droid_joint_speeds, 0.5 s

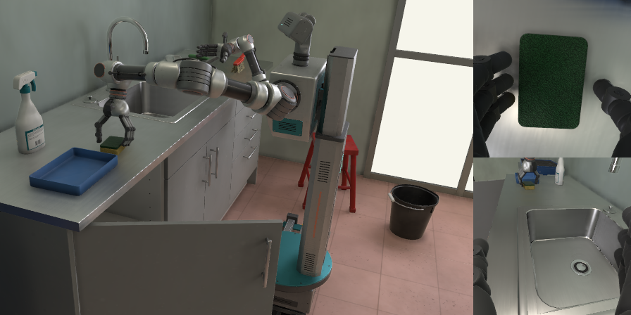R joints 34 34 21 108 115 -93 52, 551 -323 1087, 23 97 -7, 96 -22 15, 126, tips 0 -75 145, 23 74 147, 0 74 147, -23 74 147. L joints -55 130 44 70 -83 88 20, 598 528 947, -5 34 -94, 99 15 0, 80, tips 0 51 145, 23 -46 146, 0 -46 146, -23 -46 146. Torso joints 575. Base. Camera -254 1896 1629, 25 -87 -42, -95 -30 7

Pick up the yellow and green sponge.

[0.00, 0.00, 0.00, 0.00, 0.00, 0.00, 0.00, 0.00, 0.000, 0.000, 0.000, 0.000, 0.000, 0.000, 0.000, 0.000, 0.000, 0.000, 0.000, 0.000, -0.02, 0.00, -0.01, 0.00, 0.00, -0.03, 0.01, 0.59, 0.000, -0.024, -0.001, 0.000, 0.019, 0.000, 0.000, 0.020, 0.000, 0.000, 0.021, 0.000, 0.000, 0.000, 0.000, 0.000]
